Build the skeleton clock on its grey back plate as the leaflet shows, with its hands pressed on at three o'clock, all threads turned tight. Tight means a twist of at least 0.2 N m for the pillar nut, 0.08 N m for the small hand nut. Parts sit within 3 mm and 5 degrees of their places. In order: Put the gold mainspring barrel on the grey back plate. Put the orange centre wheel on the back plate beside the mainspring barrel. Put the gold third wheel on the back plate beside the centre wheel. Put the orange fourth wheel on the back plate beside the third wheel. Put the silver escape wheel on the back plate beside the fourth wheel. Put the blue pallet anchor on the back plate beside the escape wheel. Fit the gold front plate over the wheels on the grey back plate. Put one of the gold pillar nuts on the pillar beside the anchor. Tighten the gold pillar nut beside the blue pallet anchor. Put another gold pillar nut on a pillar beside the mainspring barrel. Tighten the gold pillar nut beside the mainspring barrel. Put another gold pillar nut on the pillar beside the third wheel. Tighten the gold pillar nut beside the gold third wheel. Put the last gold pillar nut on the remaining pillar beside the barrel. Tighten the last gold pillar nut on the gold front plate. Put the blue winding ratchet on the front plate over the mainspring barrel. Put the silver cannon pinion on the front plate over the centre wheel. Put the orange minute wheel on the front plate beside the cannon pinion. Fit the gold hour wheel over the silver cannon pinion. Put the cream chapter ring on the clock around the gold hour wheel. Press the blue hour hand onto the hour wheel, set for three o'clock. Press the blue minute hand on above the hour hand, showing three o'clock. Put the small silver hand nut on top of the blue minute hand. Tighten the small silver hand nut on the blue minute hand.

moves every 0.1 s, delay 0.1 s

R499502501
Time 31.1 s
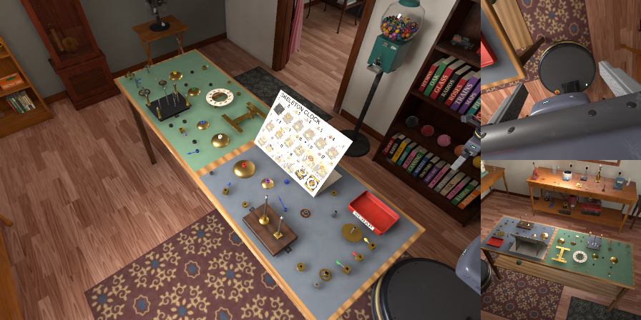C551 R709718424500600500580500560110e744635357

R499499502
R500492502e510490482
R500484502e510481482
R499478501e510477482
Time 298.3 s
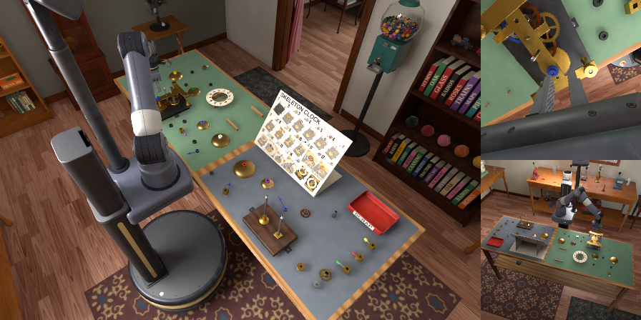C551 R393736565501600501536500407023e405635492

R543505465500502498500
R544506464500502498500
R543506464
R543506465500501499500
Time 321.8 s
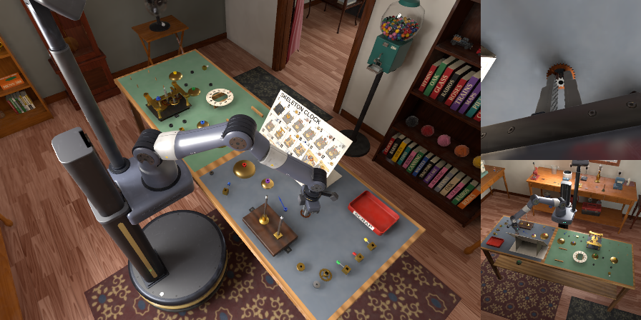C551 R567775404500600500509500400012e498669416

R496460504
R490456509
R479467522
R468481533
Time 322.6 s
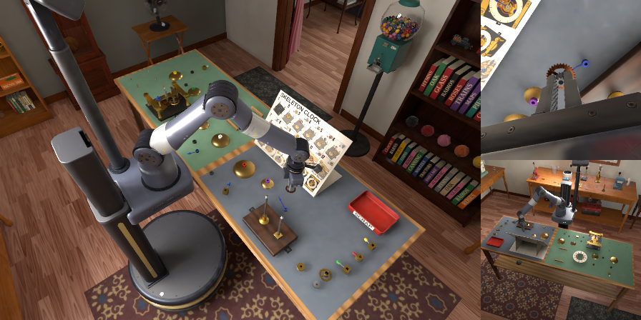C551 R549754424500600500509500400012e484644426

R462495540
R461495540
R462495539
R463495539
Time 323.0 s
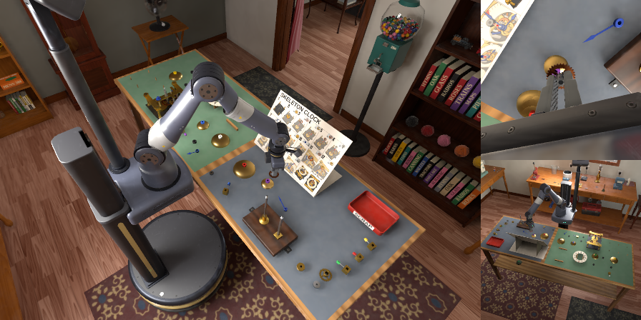C551 R533752441500600500509500400012e474634435

R462495540
R462495540
R462496539
R462496539
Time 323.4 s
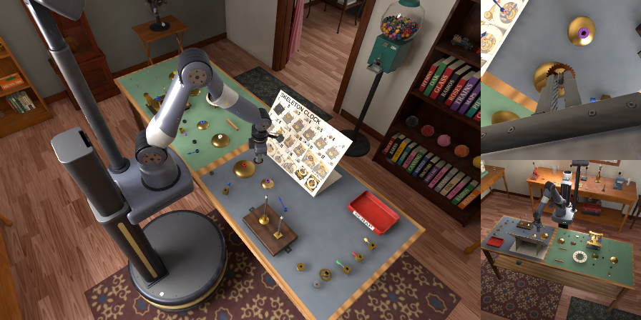C551 R517749459500600500509500400012e464627444

R463495539
R463495540
R463495540
R462495540
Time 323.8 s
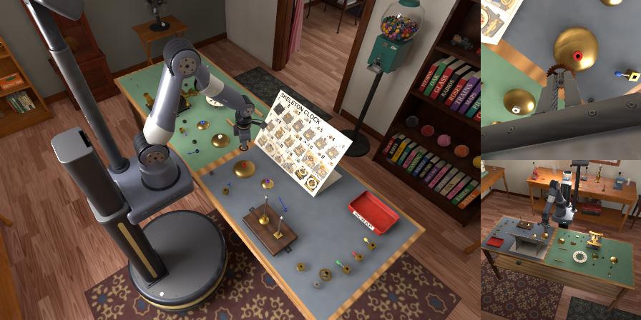C551 R500747476500600500509500400012e454623451

R463495539
R463496539
R463495540
R463495540
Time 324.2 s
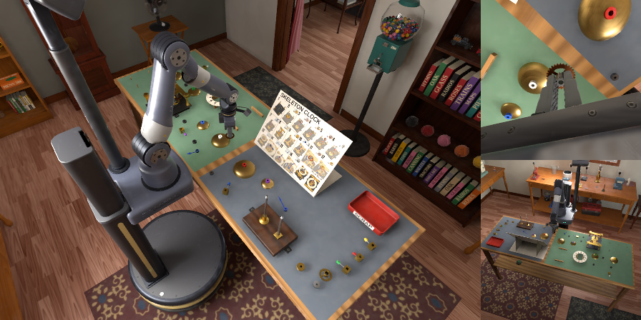C551 R484744493500600500509500400012e445621457

R463496539
R463496540
R463495540
R463495540
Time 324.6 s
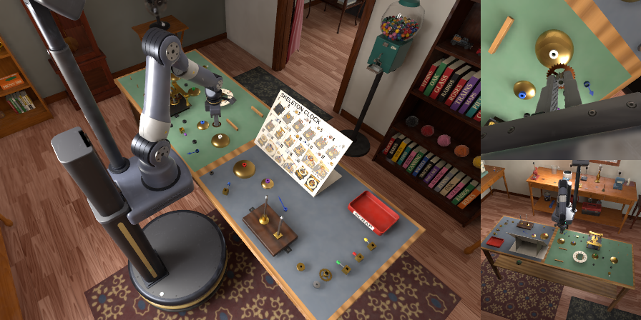C551 R468742511500600500509500400012e438621463

R464495540
R463495541
R464495540
R463495540
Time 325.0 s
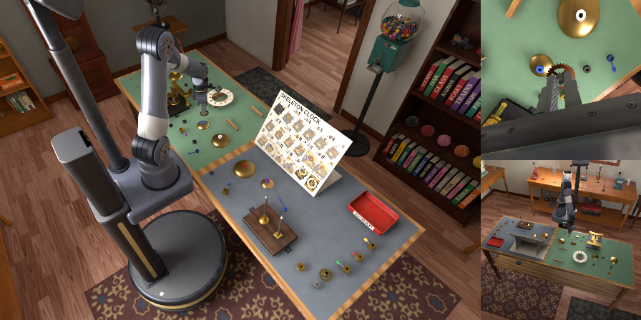C551 R452740528500600500509500400012e431622471

R464495539
R464495539
R463495539
R463495539
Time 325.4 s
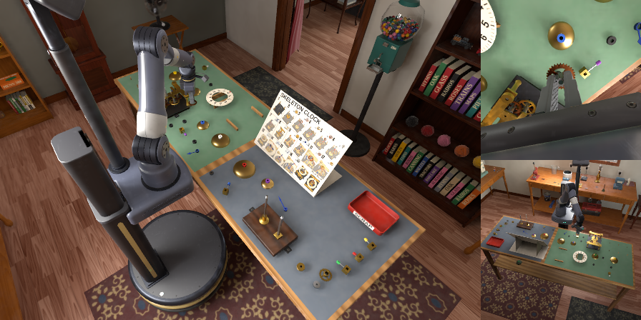C551 R436737546500600500509500400012e425626479

R464495538
R464495539
R463495540
R463496538
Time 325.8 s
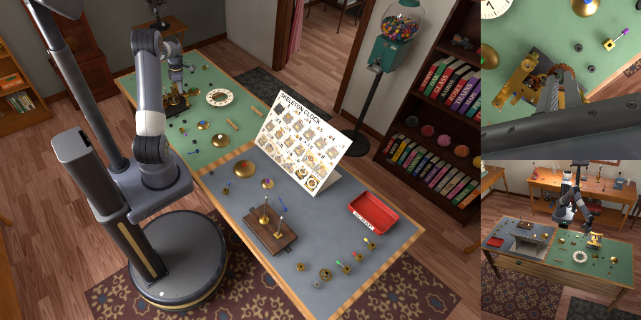C551 R420735563500600500509500400012e418632489

R464498538
R466501536
R474507527
R483511517
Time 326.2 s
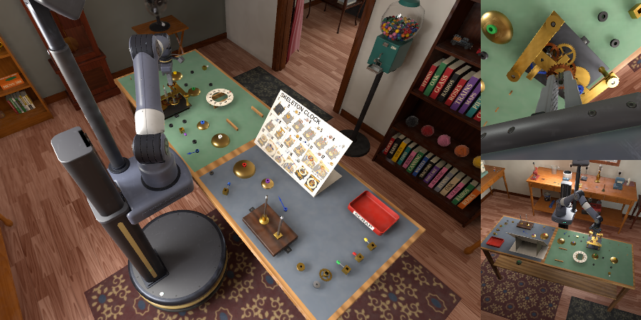C551 R404735580500600500509500400012e411642500

R492508508
R498503502
hold
hold
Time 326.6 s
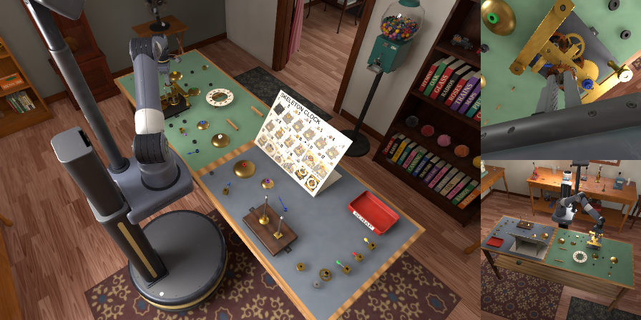C551 R401737583499600500509500400012e409647504

R500501499500500499500
R501502499
R501510499
R502520499
R502525499
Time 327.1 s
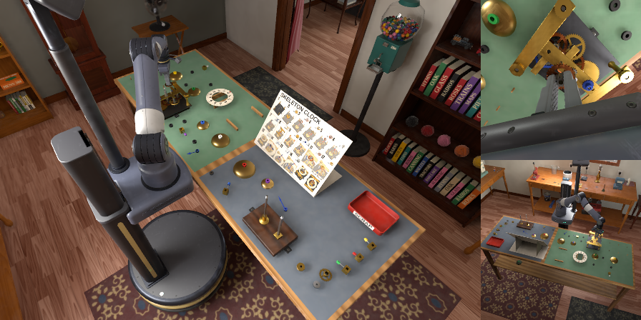C551 R401739583500600500509500400012e409648505

R501523498
R500517498
R500510499
R500508499
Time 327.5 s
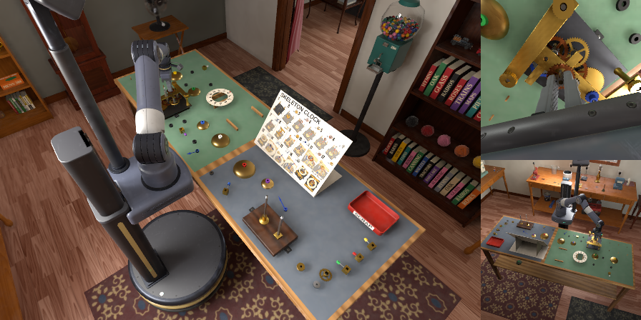C551 R402748583500600500509500400012e409652507

R500510499
R500510499
R500508499
hold
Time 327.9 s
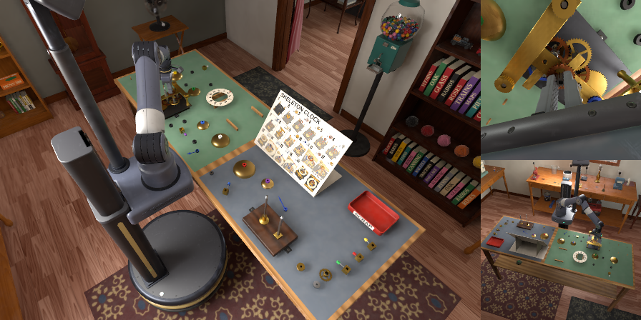C551 R402752583500600500509500400012e409653509

hold
R500502499500500500510
R500502499500500500509
hold
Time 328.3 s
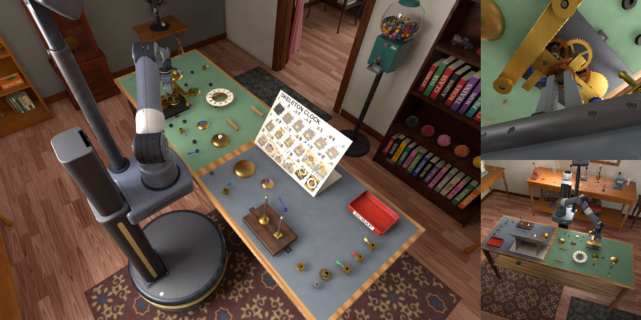C551 R402753583500600500509500400015e409654509

hold
R501498499
R501488499
R501477498500500500508
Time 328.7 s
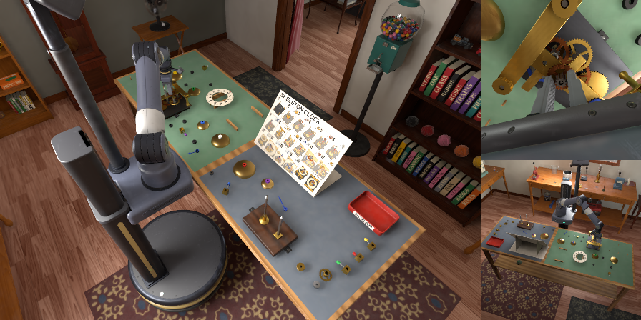C551 R402753583500600500509500400021e409654509

R503464494
R508459488
R518468474
R527483461500501500500
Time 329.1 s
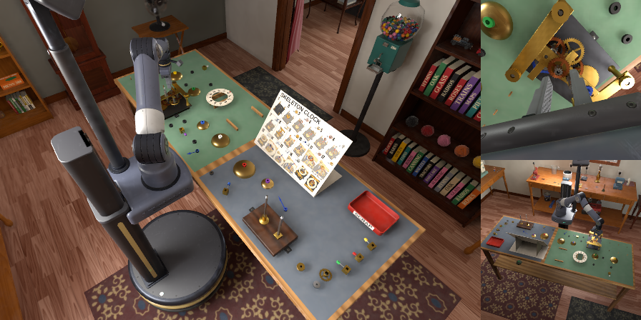C551 R403739581500600500509500400029e410646503

R531491455
R531494455500501500500
R531495454
R532495454
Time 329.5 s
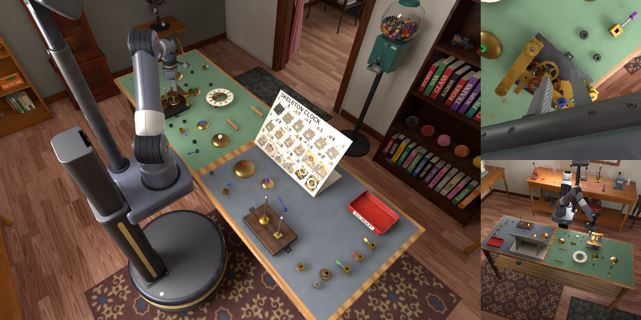C551 R416733563500600501508501400029e416632490

R532494455499501500500
R531495455
R531495455500501500500
R532494454500501500500
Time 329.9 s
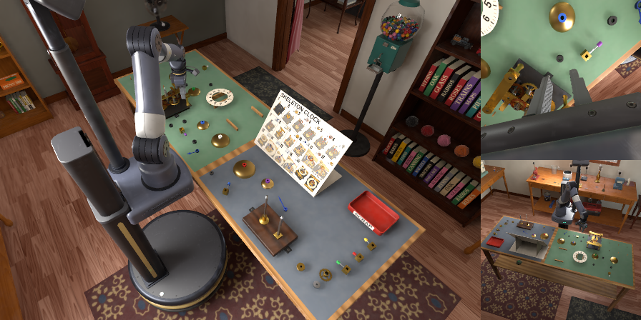C551 R429731544500600500507500400029e421623475

R532494454
R532495455499501500500
R532495455
R532495455500501499500
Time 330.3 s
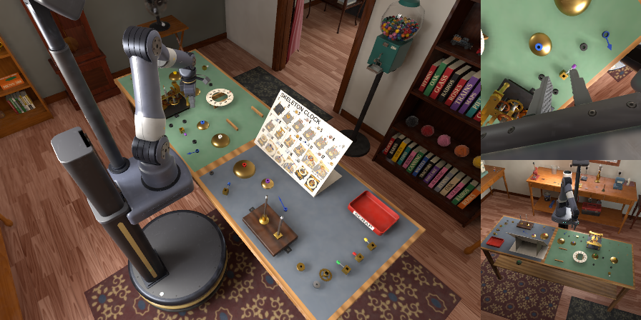C551 R443728525499600500505500400029e424617461

R531495455500501499500
R532495455
R532495456499501500500
R533494455
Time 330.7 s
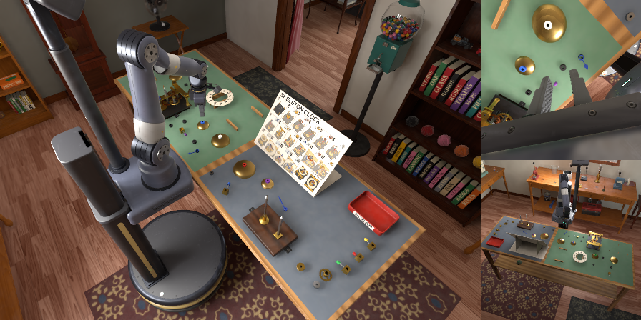C551 R457725505500600501504501400029e424614448

R533494454499501500500
R532495454
R532495455499501499500
R533495455
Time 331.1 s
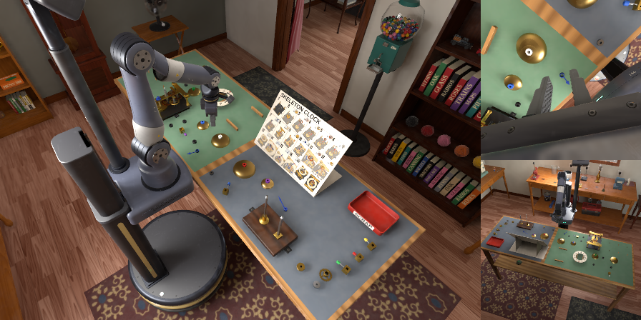C551 R471722486499600501503501400029e422613439

R533494456500501500500
R533494456500501500500
R533495455
R533495455499501499500
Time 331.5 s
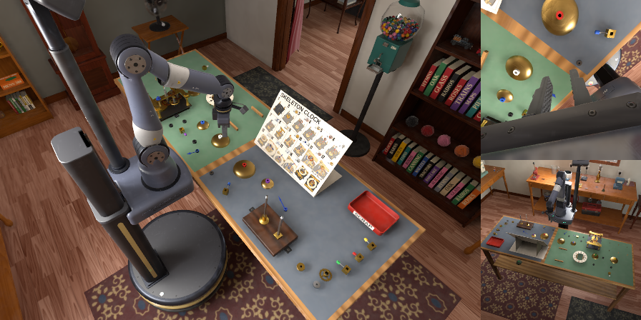C551 R484720467500600501501501400029e422613436

R534495455
R534494455499501500500
R533494456
R532495458499501500500
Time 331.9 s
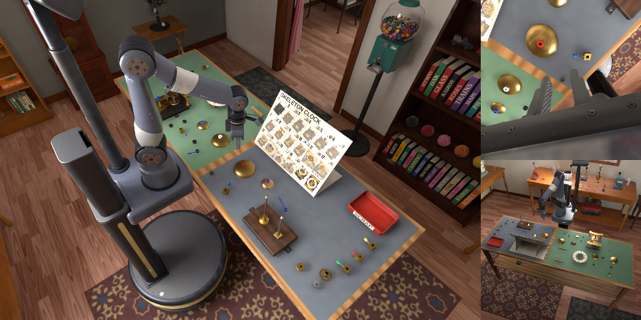C551 R498717447500600501500501400029e428613435

R526496465
R519497475
R511499486
hold
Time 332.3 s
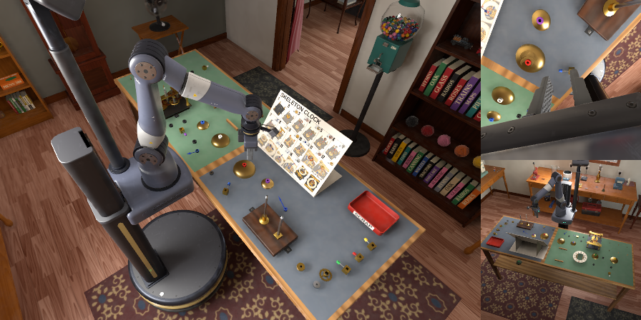C551 R509715432499600501499501400029e436615432

hold
hold
hold
hold
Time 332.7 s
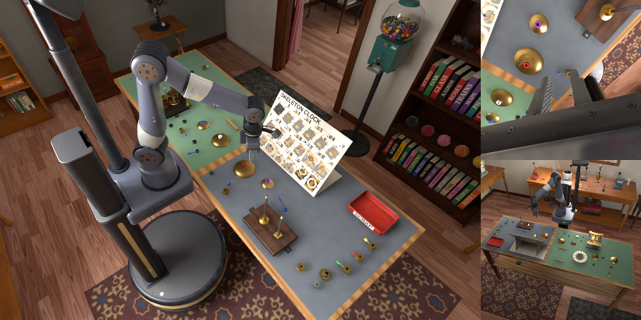C551 R510715431500600500499500400029e436615432

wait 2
B500498500
B500492500
R501502499 B500483500
B500474501
B500465501
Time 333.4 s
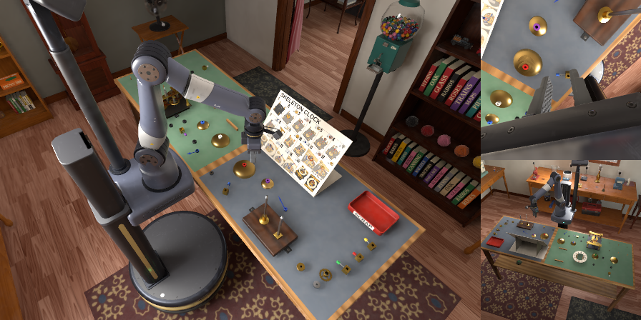C551 R512715429500600500499500400029e439615429

B499457501
B499450500
B499444501
B500440501
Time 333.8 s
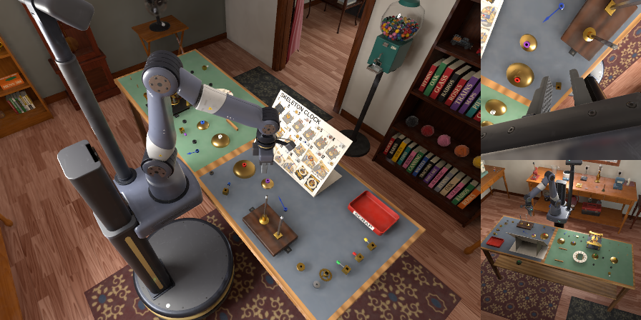C551 R522715414500600500499500400029e449615415

B500436501
R500501499 B499433501
B499431501
B499430501
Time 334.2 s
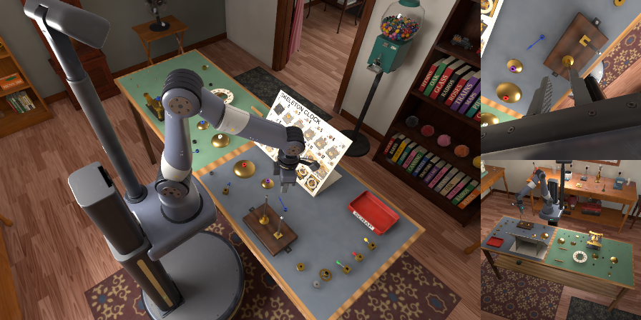C551 R538715392500600500500500400029e465615393

B499430501
B499432502
B500436501
B500439501
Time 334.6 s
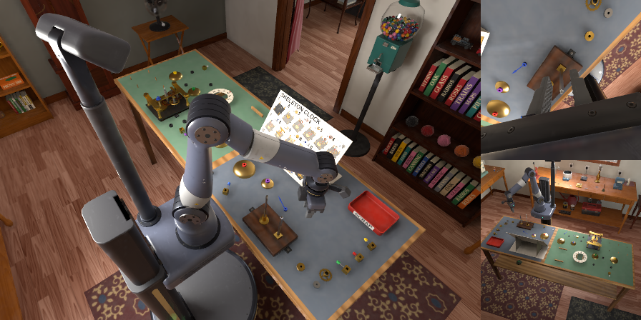C551 R556715368500600500500500400029e482615368

B499445501
B499451501
B500457501
B500465501
